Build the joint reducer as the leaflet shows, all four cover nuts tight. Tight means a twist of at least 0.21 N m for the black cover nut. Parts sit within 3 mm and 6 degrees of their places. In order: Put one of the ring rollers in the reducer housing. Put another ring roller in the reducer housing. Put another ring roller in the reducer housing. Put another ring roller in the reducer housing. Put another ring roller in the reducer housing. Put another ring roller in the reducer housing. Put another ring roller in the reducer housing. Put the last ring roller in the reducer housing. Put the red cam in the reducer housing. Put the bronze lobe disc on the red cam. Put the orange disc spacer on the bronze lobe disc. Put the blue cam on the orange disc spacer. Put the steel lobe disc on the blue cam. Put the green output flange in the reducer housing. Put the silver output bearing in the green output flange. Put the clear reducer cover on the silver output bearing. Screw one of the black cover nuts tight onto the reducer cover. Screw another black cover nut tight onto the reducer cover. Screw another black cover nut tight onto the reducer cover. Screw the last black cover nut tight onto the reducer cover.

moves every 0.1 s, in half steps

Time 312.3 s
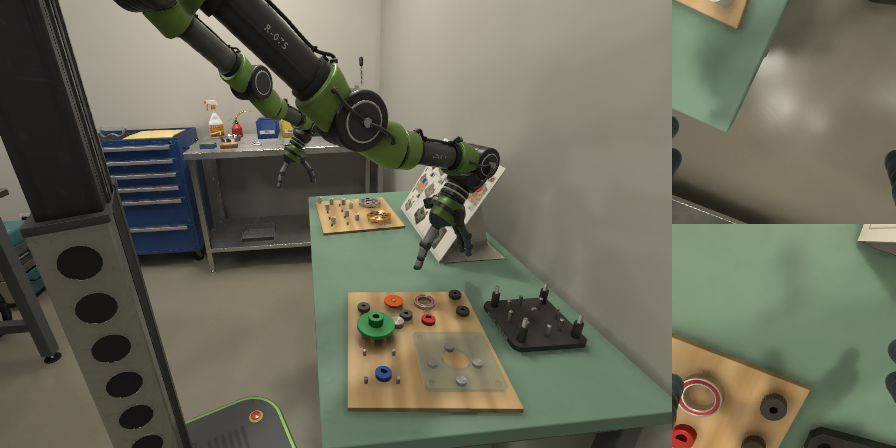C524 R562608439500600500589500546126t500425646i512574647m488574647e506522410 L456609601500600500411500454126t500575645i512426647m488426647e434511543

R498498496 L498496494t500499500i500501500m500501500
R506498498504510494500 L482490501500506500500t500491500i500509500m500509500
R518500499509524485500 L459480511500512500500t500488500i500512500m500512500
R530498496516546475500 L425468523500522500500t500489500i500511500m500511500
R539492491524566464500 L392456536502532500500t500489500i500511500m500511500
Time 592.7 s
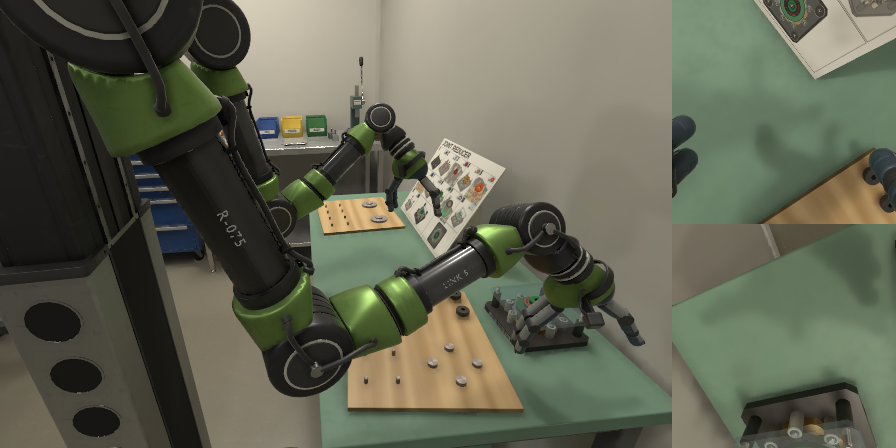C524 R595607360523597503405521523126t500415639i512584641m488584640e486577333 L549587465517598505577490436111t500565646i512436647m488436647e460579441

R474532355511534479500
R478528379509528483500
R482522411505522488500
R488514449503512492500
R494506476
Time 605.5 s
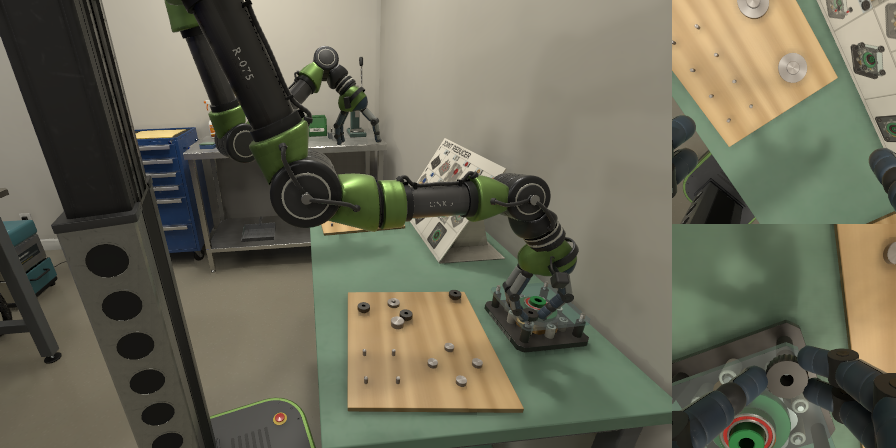C524 R589608385498600500401498515020t500481646i512517647m488519646e487542378 L516553529515598508587490452111t500565646i512436647m488436647e433545489

R498506500
R498506500
R498508500
R498506498
hold
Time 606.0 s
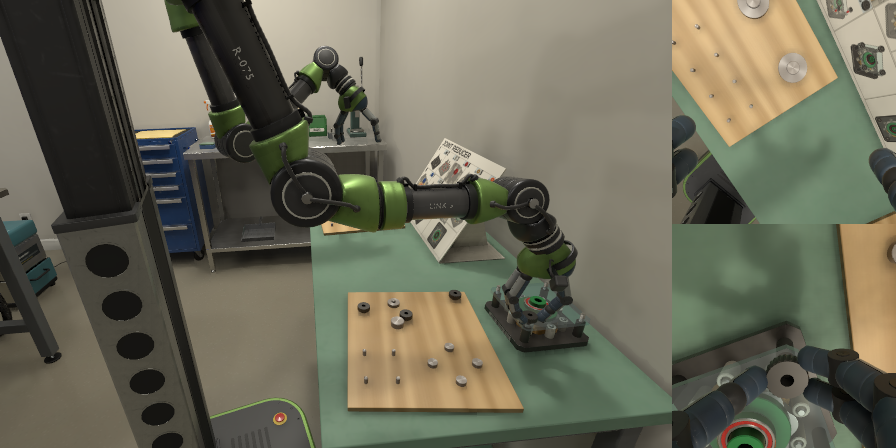C524 R589610385498600500401498515020t500481646i512517647m488519646e488542378 L516553529516598508587490452111t500565646i512436647m488436647e433545489

hold
Rt500507497i500494498m500495498
Rt500508497i500493498m500494498
R498498500
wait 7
R498500498500524500500t500510496i500491497m500492497
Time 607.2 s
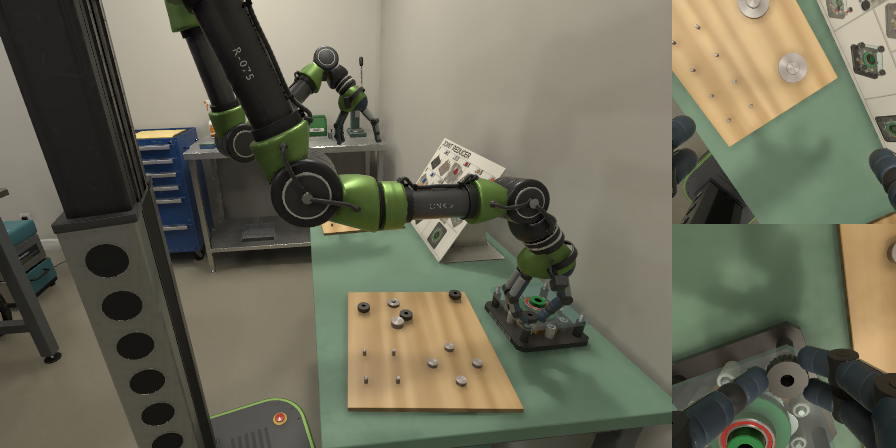C524 R589610385498600500401498515019t500482645i512517647m488519646e488542378 L516553529515598508587490452111t500565646i512436647m488436647e433545489

R498500498500550500500t500511496i500490497m500491497
R498500498502586504500
R498500498505612508500t500509497i500492498m500492498
R498500496509630509500t500508497i500493498m500494498
R498500496509638507500t500510497i500492498m500493498
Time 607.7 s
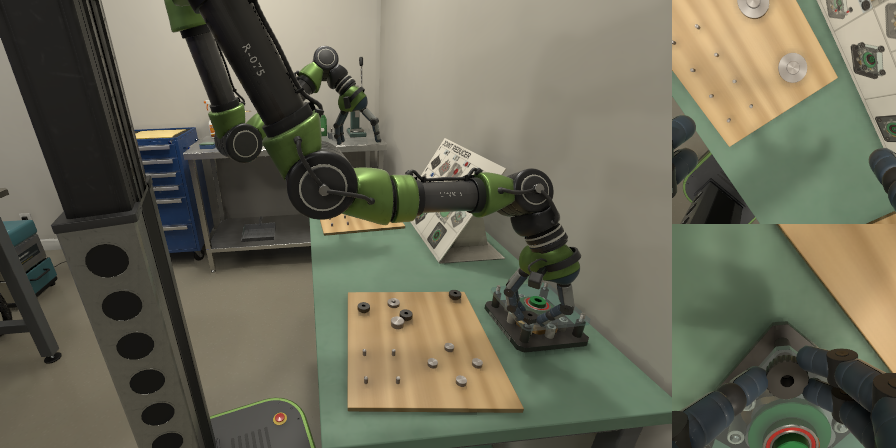C524 R589610385496600506427493568019t500482645i512517647m488519646e494539380 L516553529516598509587490452111t500565646i512436647m488436647e433545489

R496500496506642506500t500511496i500491497m500491497
R496498498504642504500i500490497
R496498498502642502500i500490496
R496498500500642502500
R496498500500642502500
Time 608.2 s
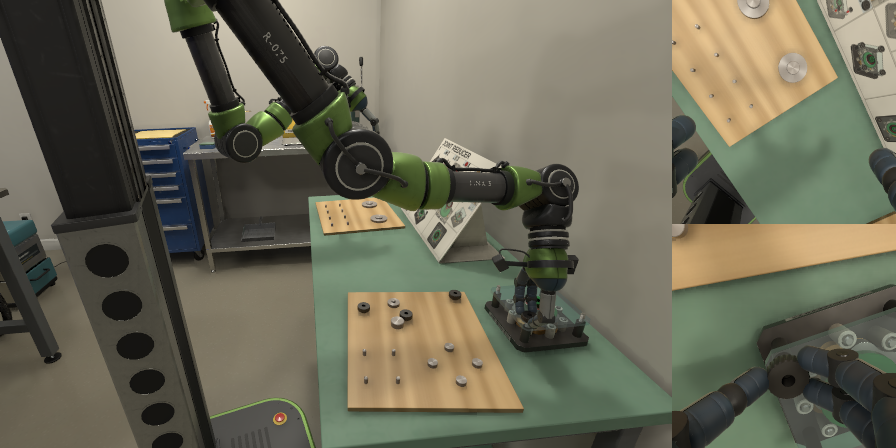C524 R589610385504599511520488597018t500482644i512517647m488519646e507533382 L516553529516598508587490452111t500565646i512436647m488436647e433545489

R498498500500642504500
R498498500502642502500
R498498500502642502500
R500498500502642502500
R500498500502642502500
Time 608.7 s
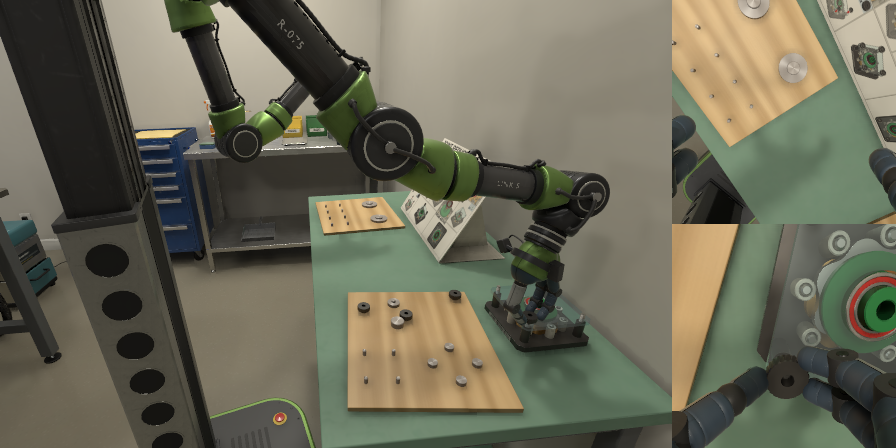C524 R588610386511599503594488533018t500482645i512517647m488519646e517526381 L516553530516598508587490452111t500565646i512436647m488436647e433545489

R500498500502642502500
R500498500502642502500
R502498500504642500500
R502498500504642500500
R502498498504642498500
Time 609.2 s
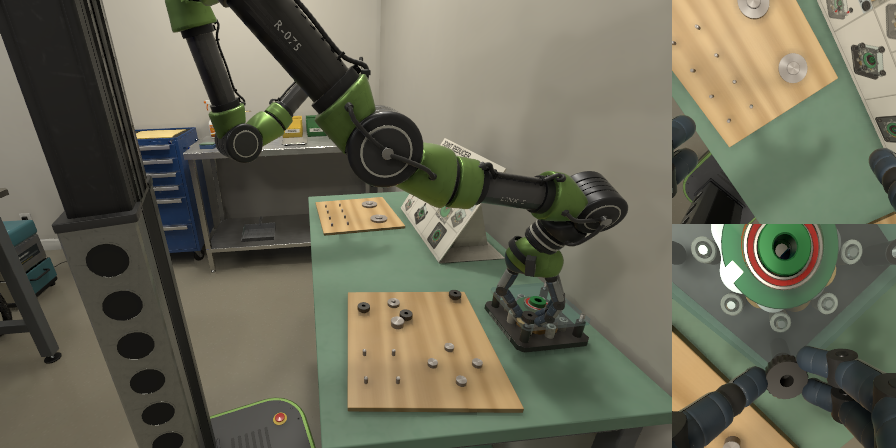C524 R589610386508599492577489437018t500481645i512516647m488518646e515528376 L516553530515598508587490452111t500565646i512436647m488436647e433545489

R502498498502642498500
R502500498502642498500
R502500498502644498500
R502500496504644498500
R500500496502642498500
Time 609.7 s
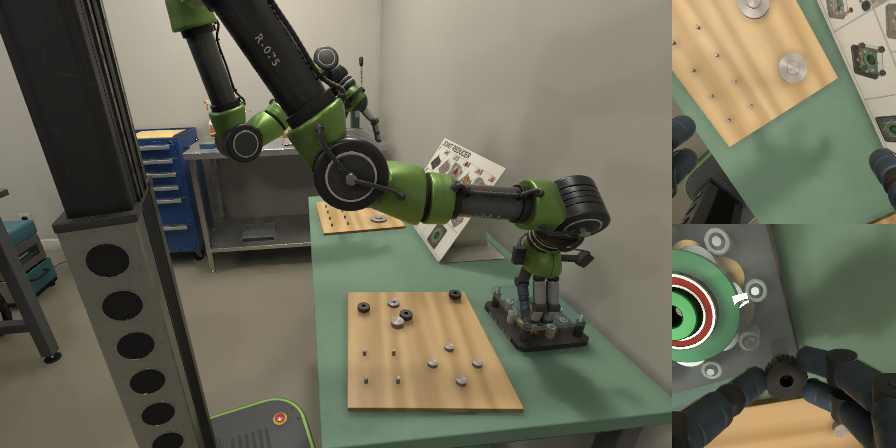C524 R589610386498599489486489402018t500481645i512516647m488518646e503535374 L516553529515598508587490452111t500565646i512436647m488436647e433545489

R500498496502642498500
R500500496500640498500
R500500496500632496500
R500498496500618496500
R500498498500580496500
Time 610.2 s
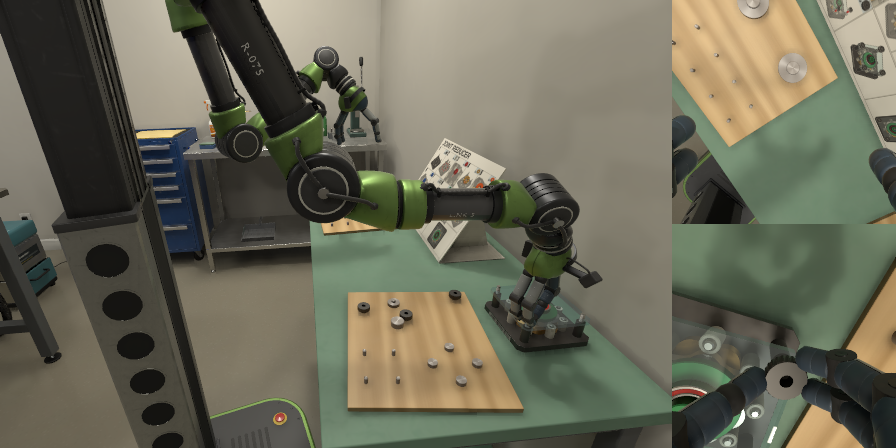C524 R590610386490599496411489457018t500481645i512516647m488518646e494540376 L516553529515598508587490452111t500565646i512436647m488436647e433545489

R500498498500542496500
hold
Rt500507498i500494498m500493497
R498498498500502500500
hold
hold
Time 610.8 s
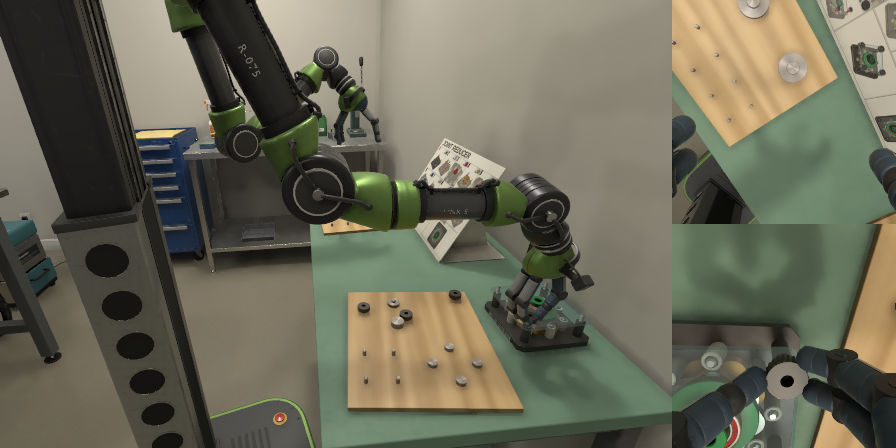C524 R590610386490600498404490474019t500481645i512517647m488518646e492540376 L516553529515598508587490452111t500565646i512436647m488436647e433545489

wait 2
R498498500500498500500t500507499m500493498
R498496500500486500500t500503499i500497499m500497499
R498494500500468500500t500500499i500501500m500501500
R496492500500430500500t500498500i500502500m500502500
R496492500498396500500t500497500i500503500m500503500
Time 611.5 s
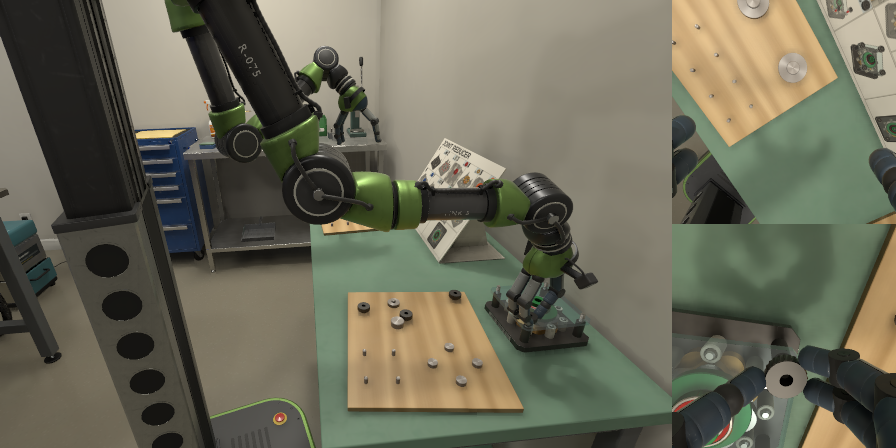C524 R589610386491599496410490458022t500479645i512518647m488520646e493540376 L516553529515598508587490452111t500565646i512436647m488436647e433545489

R496494502500370500500t500497500i500503500m500504500
R496496502500360500500i500503500m500502500
R496496502502356500500
R498496502502356500500
R496496500502356500500
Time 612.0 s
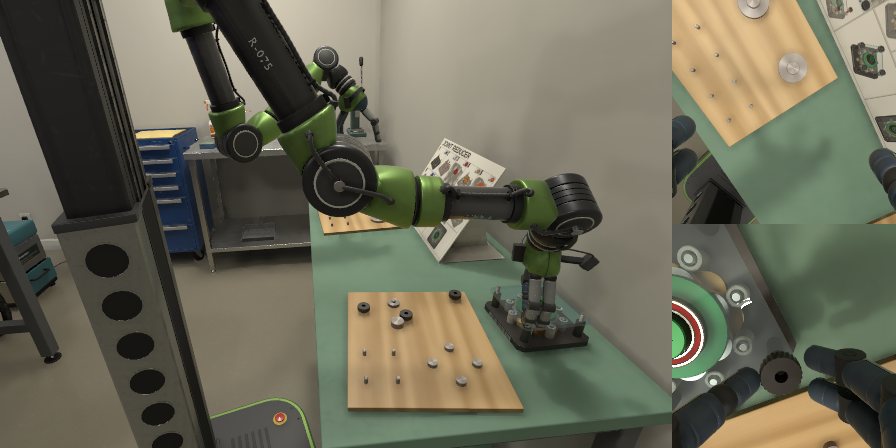C524 R589609386499599489485488402029t500476645i512521647m488522646e502536374 L516553529515598508587490452111t500565646i512436647m488436647e433545489

R496496500502358500500
R496496500502358500500
R496496500502358502500
R496498498500356502500
R496498498500356502500i500501500
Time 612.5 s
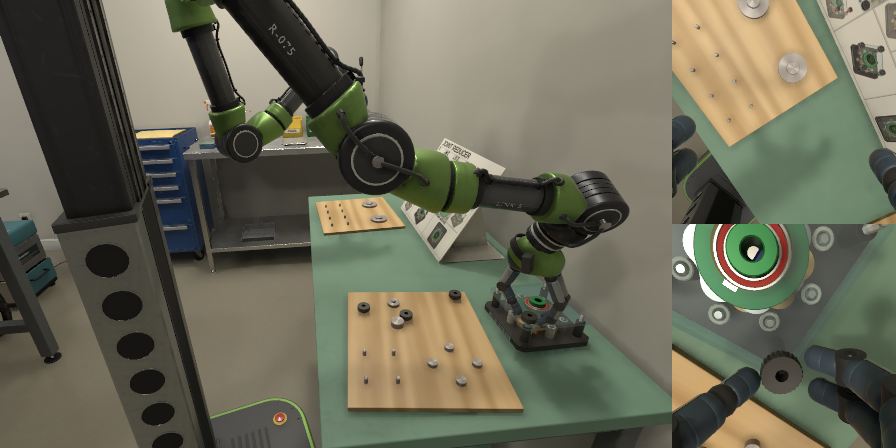C524 R589609385510599494577489437029t500476645i512522647m488522646e514528376 L516553529515598509587490452111t500565646i512436647m488436647e433545489

R494496498498356502500
R496496498498358500500
R496496496498358500500i500502500
R498498498498358500500m500501500
R498498498498356500500
